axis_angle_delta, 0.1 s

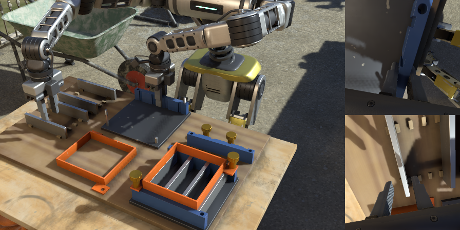R 598 -286 95, 0 0 -100, -100 2 0, 33. L 324 -60 44, 0 0 -100, -100 3 0, 16. Base. Camera 1321 525 781, -72 -39 -57, -47 88 -1

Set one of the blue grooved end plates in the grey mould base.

right position: -0.1 0.0 0.0
left position: -0.1 0.0 0.0; rotation: -1.00 0.00 0.07 0.2; gripper: 0.0
